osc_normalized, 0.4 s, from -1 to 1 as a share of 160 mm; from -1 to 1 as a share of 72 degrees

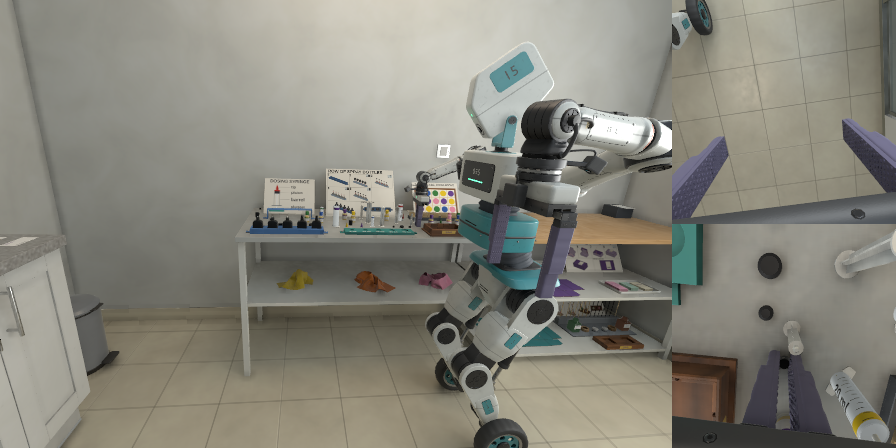R 145 -510 13, 0 0 -100, -4 -100 0, 11. L 386 600 244, 0 0 -100, 0 100 0, 128. Base. Camera 768 1080 469, -10 -96 -28, -99 10 4

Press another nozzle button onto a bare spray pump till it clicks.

[0.001, 0.003, 0.191, 0.000, 0.000, 0.000, 1.00, 0.000, 0.000, 0.000, 0.000, 0.000, 0.000, -1.00, 0.000, 0.000, 0.000]
